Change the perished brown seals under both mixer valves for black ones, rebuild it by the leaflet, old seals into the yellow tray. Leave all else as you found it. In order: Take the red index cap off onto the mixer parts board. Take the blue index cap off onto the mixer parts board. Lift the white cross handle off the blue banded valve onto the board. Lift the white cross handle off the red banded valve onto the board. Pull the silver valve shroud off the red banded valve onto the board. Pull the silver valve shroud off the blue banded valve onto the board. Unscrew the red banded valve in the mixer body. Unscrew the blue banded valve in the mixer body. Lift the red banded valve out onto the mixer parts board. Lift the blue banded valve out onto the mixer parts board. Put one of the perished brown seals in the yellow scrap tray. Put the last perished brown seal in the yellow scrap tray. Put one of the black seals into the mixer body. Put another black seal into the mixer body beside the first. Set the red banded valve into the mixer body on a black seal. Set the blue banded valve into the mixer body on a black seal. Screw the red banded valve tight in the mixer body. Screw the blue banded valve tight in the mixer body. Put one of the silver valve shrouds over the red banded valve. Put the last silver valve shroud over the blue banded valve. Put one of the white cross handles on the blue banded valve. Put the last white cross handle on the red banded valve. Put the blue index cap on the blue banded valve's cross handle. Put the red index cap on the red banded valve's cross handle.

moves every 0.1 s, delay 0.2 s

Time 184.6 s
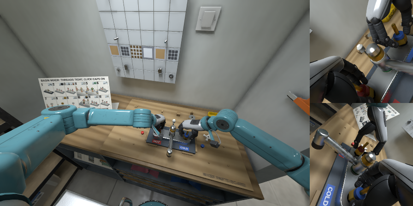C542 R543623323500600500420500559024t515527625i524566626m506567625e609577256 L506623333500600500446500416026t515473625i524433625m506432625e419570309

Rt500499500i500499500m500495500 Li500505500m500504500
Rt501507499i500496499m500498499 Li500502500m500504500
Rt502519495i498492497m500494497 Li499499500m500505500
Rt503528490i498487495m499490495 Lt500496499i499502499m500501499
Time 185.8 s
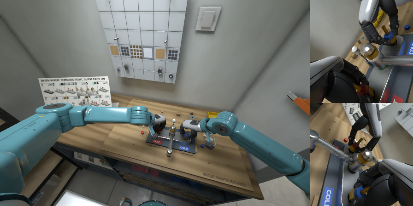C542 R543623323500600500437500578016t513531624i524562626m506562625e609580254 L506623333500600500426500432016t516470624i524439625m505438625e416566310

R501500501500540500500t511528489m499486494 L500501500500539499500t498474490i497515495m500513494
R501500501500539499500 L500501500500539500500m500512495
R501500500500541499500t515528489m499485493 L500501500500541500500t494475490
R501500500500537500500 L500501500500538500500
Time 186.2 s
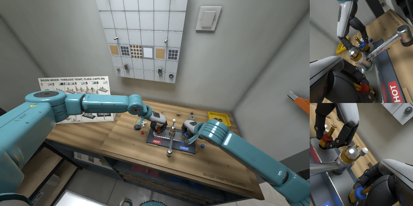C542 R543623323500600500487500599014t507532623i524560625m507563625e601588254 L506623333500600500402500482015t521469624i524438626m505439624e415557313

R500500500500522500500t517528489 L500500499500523500500t490476490
hold
Rt521528489i496485494m499487494 Lt487476491
Rt515518495i497490497m499491497 Lt494485495i498511496m501507497
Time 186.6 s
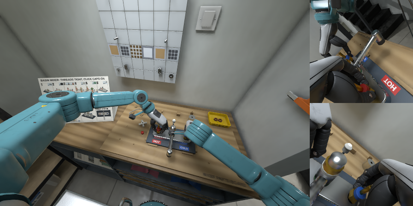C542 R543623323499600500541500591012t504533623i525560625m506561625e589593257 L506623333500600500407501536013t525468623i524438626m505441624e422559314

Rt504504499i499498499m500498499 L500500500500501500500t498496499i499502499m500502499
R500500500500496500500t500499500i499501500m500501500 L500500500500497500500t500501500i500499500m500499500
R500500500500479500500t500499500i499501500m501502500e520491495 L499501500500482500500i500499500e489493498
R499500500500462499500m501500500 L499501500500468500500
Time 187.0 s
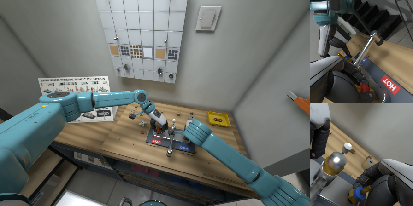C542 R543623323500600500541500591013t504532623i526561625m506562625e589594257 L506623333500600500407500536014t525468623i524438626m505441624e422559314

R499500499500456500500t501500500m500501500 L500500500500463500500t499500500i500499500m500499500e482494495
R499500499499455500500t500497500i500503500m500503500 L500500500499463500500t500503500i500497500m500498500e486504494
R500500500499455500500t505490500i500510499m500510499 L500500499499462500500t496510500i500490500m500490500
R500500500500458501500t509484501i499516499m500515500 L500499500500464500500t493515500i500489500m501485500
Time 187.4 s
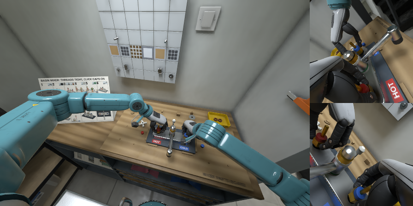C542 R543623323501600500489500599017t504531623i525562626m507564625e600588254 L506623333500600500400500492018t524470624i524436626m505437625e416557313

R501499500501475502500t509489501i499512499m500510500 L500499501501478499500t492510501m502486500
R501499500500491501500t506495501i499505500m500504500 Lt495504500m502494500
Rm500499500 L500500500500499500500t497500500m501500500
L500500500
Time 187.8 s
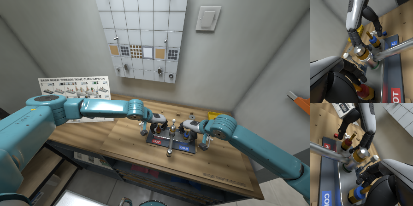C542 R543623323500600501445499583044t513518624i525577625m507576625e609581253 L506623333500600500411500454044t517483624i524425626m506423625e414561311

hold
Rt501500500
hold
R499495500 L500495500
R499487500 L500487500
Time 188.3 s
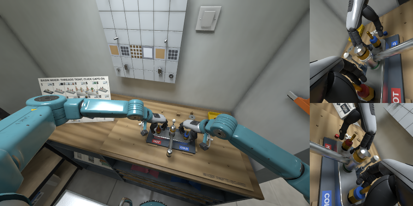C542 R543622323500600500444500583042t515518624i524576625m507575625e609580253 L506623333500600500411500454043t516482624i524425626m506424625e414561311

R500479500 L500479500
R500475500 L500474500
R500473500 L500473500
R500472500 L500473500
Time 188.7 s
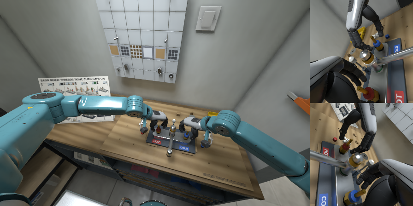C542 R543616323500600500444500583042t515518624i524576625m507575625e609579254 L506616333500600500411500454043t516482624i524425626m506424625e413558311

R506481510500501500500 L501480509500499500500
R513494526500503500500 L503491523500497500500
R518506537500504500500e494494512 L504504532500496500500
R520514540500504500500e491496512 L504514533500495500500
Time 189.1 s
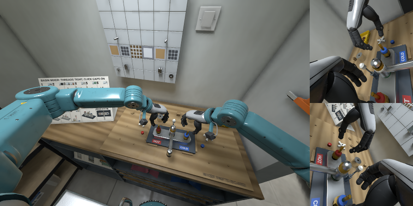C542 R545607326500600500445500584042t515518624i524576625m507575625e610574258 L506607335500600500412500453043t516482624i524425626m506424625e413554313

R520518540500504500500e488499512 L504520531500495500500
R519519539500504500500 L504521531500496500500
R519520539501504500500 L504522531500496500500
R520520539501504500500 L504521530501496500500
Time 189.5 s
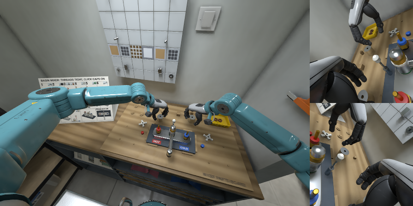C542 R553613343500600499450500587042t515518624i524576625m507575625e606573263 L508613349500600499415500447043t516482624i524425626m506424625e418555314

R518517534501504499500 L503517525501497500500
R513513526501503499500 L502513518501497500500
R508508516501502500500 L501507511e507500502
R503503507501501500500
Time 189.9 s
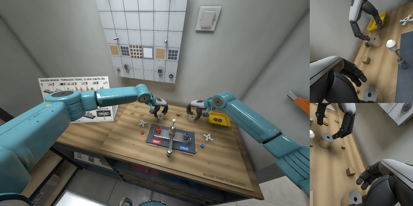C542 R561621358500600499455501589042t515518624i524576625m507575625e598573270 L510621361500600499418499443043t516482624i524425626m506424625e426559315

L500500501
R500500500
hold
Lt499501500i499498500m500501500
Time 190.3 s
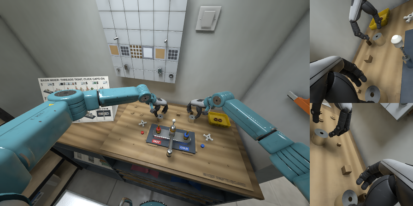C542 R562621361500600500456500590042t515518624i524576625m507575625e595572272 L510622363500600500419500442043t516482624i524425626m506424625e428559316

Lt499508501i498490501m499512494
Lt499518502i495479501m499528476
Lt500526500i494474499m499530463
Lt501523498i494480497m502519458
Li496490497m502506472
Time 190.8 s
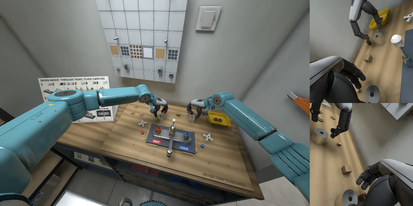C542 R562622361500600500456500590042t515518624i524576625m507575625e595572272 L510622363500600500419500442049t515490625i522415627m504437618e428559316

Lt500506498i497496498m500502488
Lm500500495
Lm500500498
hold
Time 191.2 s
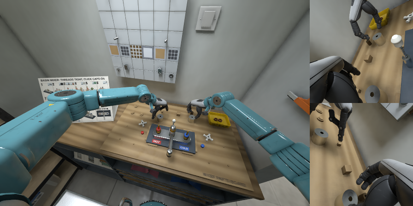C542 R562622361500600500456500590042t515518624i524576625m507575625e595572272 L510622363500600500419500442071t516512623i516395624m506456576e428559316

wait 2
Ri499501501
Rt500494501i498508502m499491496
Rt500483502i495518502m498479482
Rt500475500i494525499m499470463
Rt501476498i494522497m501478457
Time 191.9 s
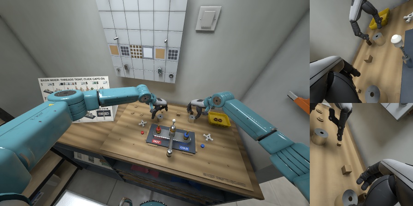C542 R562622361500600500456500590045t515515625i523580627m506570623e595572272 L510622363500600500419500442070t515512623i515398625m506456575e428559316

Rt500485497i495513497m501489471
Ri497505498
Rm500499494
Rm500500496
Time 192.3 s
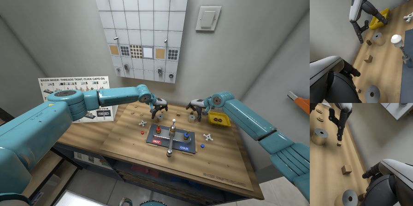C542 R562622361500600500456500590069t515490624i516604624m506544579e595572272 L510622363500600500419500442070t515512623i515398625m506456575e428559316

hold
hold
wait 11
R500502500t500503501i500496501 L500501500t500493502i500501500
R500504500t500507501i500493502 L500503500t500492502i500502501
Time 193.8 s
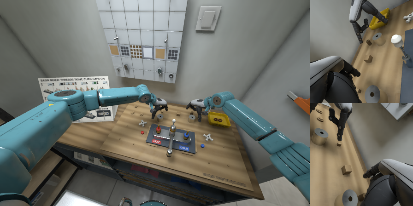C542 R562622361500600500456500590071t515488623i515606624m506543575e595572272 L510622363500600500419500442070t515512623i515398625m506456575e428559316

R500504500i500493502 L501504500t500490501i500504500
R501504500t500505501i500491502m500500499 L501504500t500491500i500504499
R501504500t500501500i500497500 L500503500t500491499i500509498
R500503499t500506500i500494500 L500503500t500495500i500510494
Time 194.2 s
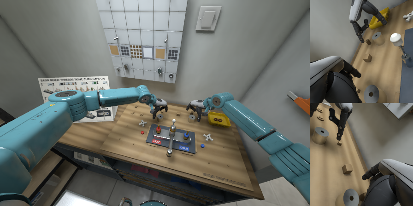C542 R562623361500600500456500590061t515495624i515599626m506543575e595573272 L510623363500600500419500442059t515503625i515403626m506456575e428560316

R500503500t500509499i500491494 L500504501t500495497i500510491
R501505500t500511494i500490491 L500505500t500495493i500505492
R500511500t500511488i500492489 L500511500t500495493i500504492
R500518500t500505492i500497492 L500517500t500497494
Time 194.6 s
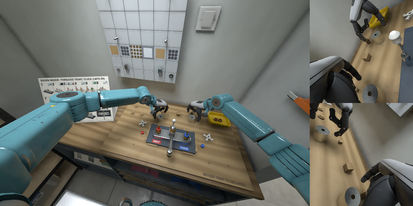C542 R562625361500600500456500590048t515502624i515588624m506543574e595573272 L510625363500600500419500442044t515495623i515416619m506456575e428560316

R500520500t500503494i500498495 L500519500t500496495i500501500
R500516500t500502499i500498500 L500517500t500495498i500503500m500500499
R500509500t500502497i500499499 L500510500t500498496i500500499m500500499
Rt500501497 L500503500t500499501i500502499
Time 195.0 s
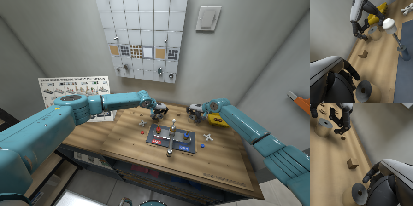C542 R562632361500600500456500590037t515510615i515582613m506543574e593575271 L510631363500600500419500442037t516490615i515418614m506456575e430563315

Lt500496500i501504499m500500498
Rt500501496i500498496 Lt500499496i500501496m500500501
Rt500505495i500496495 Lt500497492i500502494m500500501
Ri501496495 Li500501495
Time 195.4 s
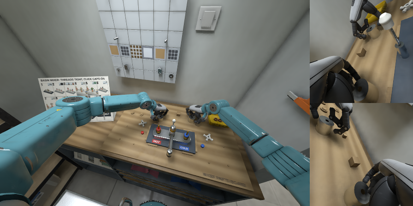C542 R562633361500600500456500590035t516512612i516581613m506543574e592576271 L510633363500600500419500442032t515486615i516422613m506456573e430565314

Rt501504497i501496498 Lt501497496i501503498
Rt501504498i501496499 Lt501496499i501505500
Rt501505499i500495500 Lt501495499
Ri500495500 Lt500495499i500505500
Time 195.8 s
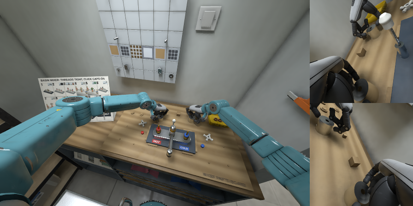C542 R562633361500600500456500590027t516517607i516576608m506543574e592576271 L510633363500600500419500442028t516484607i516424607m506456574e430565314

Rt500504500i500495500 Lt500496500i500505500
Rt500498500i500499500 Lt500502500i500501500
Rt500501500i500498499m500500499 Lt500499500i500502499m500500499
Rt500504499i501495498m500500497 Lt500496499i501504498m500500497
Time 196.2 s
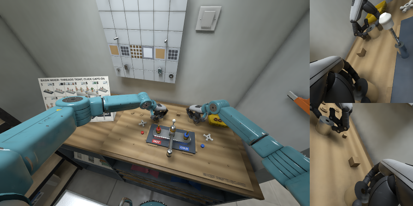C542 R562633361500600500456500590022t516521606i517572608m506543574e592576271 L510633363500600500419500442022t516480607i517429608m506456574e430565314

Rt500507499i501494498 Lt500493498i501506497
Rm500500497 Li501506498m500500497
Rt501508498i501493498m500500497 Lt501493498i501508498m500500497
Rm501500497 Lm500500497
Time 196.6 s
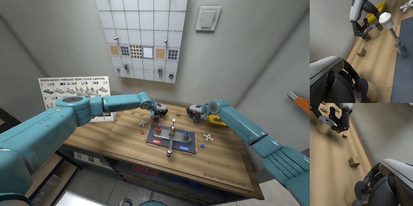C542 R562633361500600500456500590021t516521606i517571607m506543572e592576271 L510633363500600500419500442021t516479606i517429607m506456572e430565314

Ri501493498m501500497 Lm500500497
Rm500500497 Lm500500497
L500499500
R500495500m500500497 L500494500t499493498m500500497
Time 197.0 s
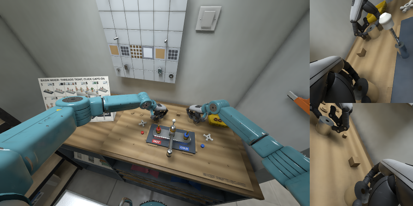C542 R562633361500600500456500590021t516521607i517571607m507543568e592576271 L510633363500600500419500442021t518479606i517429608m506456568e430565314

R500490500 L500487500
R500486500 L500481500m500500497
R499484497m500501498 L500479498
R493480486500499500500 L498478489500501500500
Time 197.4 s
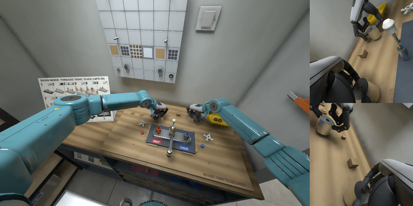C542 R562630361500600500456500590021t516521607i517571607m507544565e593576271 L510629363500600500419500442021t517478606i517429608m506456565e430564315

R487477474500498500500e522497486 L497476479500502500500m500499499e483487500
R482475466500498500500 L496474472500502500500e480485499
R481473463500498500500 L496472470499503500500
R480474462499497500500 L495472469499503500500
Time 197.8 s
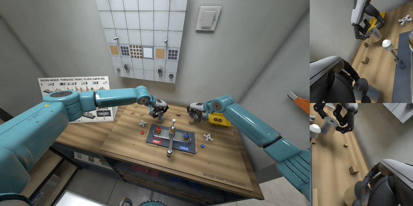C542 R559622354500600501455500589021t516521607i517571607m507545563e599575268 L509619357500600501418500443021t517478606i517429608m506456563e425559315

R480473462499497501500 L496472469500503500500
R480473461499497501500 L496477467500503500500
R480478462499497500500 L496485466499503500500
R482496466 L496504473
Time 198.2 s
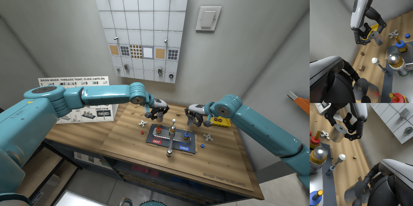C542 R550610337500600501452499588021t516522607i517571607m507545563e607574261 L507608343500600501416501446021t517478606i517429608m506455563e417554314

R486514473499498500500 L498521483499501500500
R492522484 L499525492
R497521495 L500519497
R499513499 L500510499
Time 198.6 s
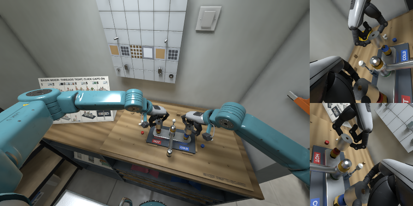C542 R543610324500600501449500586021t516522607i517571607m507545563e610575257 L506611333501600500414500448021t517478606i517429608m506455563e413555312

hold
hold
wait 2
L500500501
R500502500 L500501501
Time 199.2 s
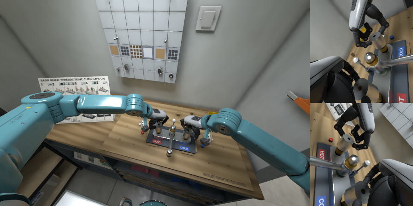C542 R543615324500600500449500586021t516522607i517571607m507545563e609578255 L506614333501600500414500449021t517478606i517429608m506455563e413558311

R500503500 L500503500
R500504500 L500504500e501497501
R500504500 L500504500e501498501
R500504500 L500504500
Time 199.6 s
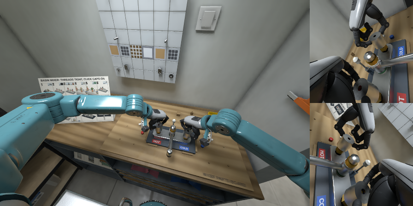C542 R543616324500600500449500586021t516522607i517571607m507545563e609578255 L506615333500600500414500449021t517478606i517429608m506455563e413558311

R500504500 L500504499
L500502500
hold
Lt499494498
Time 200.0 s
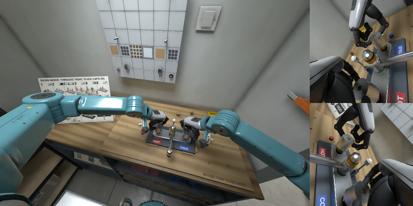C542 R543617324500600500449500586021t516522607i517571607m507545563e609579255 L506617333501600500414500449021t517478606i517429608m506455563e413558311

hold
R500501500 L500501500
R500506500 L500506500
R500511500 L500511500
R500513500 L500514500
R500513500t502508497i501493499 L500513500
